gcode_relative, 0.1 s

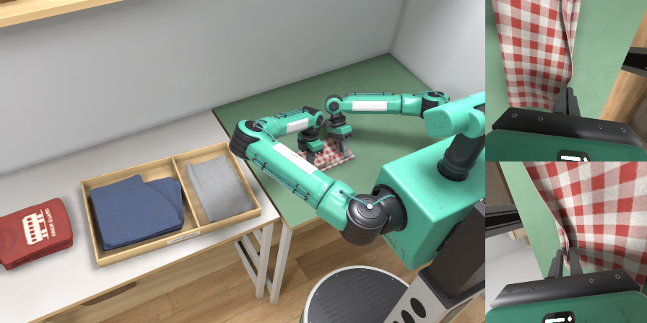R 522 -98 809, -61 0 -79, 79 -1 -61, 13. L 514 78 848, -26 0 -97, -97 2 26, 2. Base. Camera -338 843 2166, 57 -31 -76, -45 -89 3

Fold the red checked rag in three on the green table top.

T1 G91 G1 X1.0 Y0.1 Z-0.9 A0.0 B0.2 C0.0 S10.5
T2 G91 G1 X0.0 Y0.0 Z0.0 A0.0 B0.0 C0.0 S0.0
